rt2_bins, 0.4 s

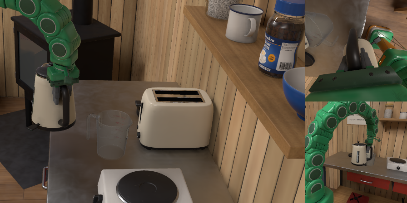R 531 -254 210, -4 14 -99, -94 -34 -1, 28. Camera 530 -1704 968, 19 87 -46, 98 -16 10

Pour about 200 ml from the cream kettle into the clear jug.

0 111 59 132 127 128 84 255
